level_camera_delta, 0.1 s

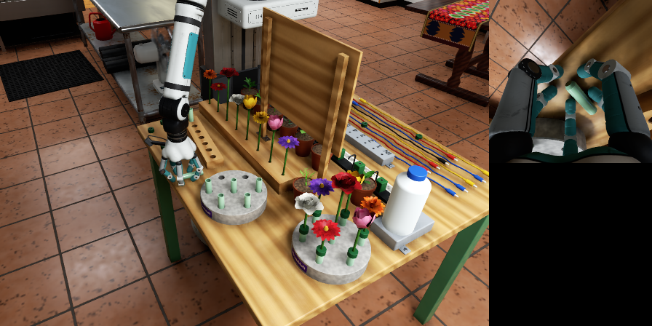R -194 763 911, 0 100 0, 92 0 39, 52, tips 0 -30 147, 28 -10 146, 22 29 147, -21 29 147, -28 -9 147. Base. Camera 1578, 1 61 79, 100 -1 0

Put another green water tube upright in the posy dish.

R501498500500500500501t500497500i503500500m499499500r500500500l497499500 B500500500
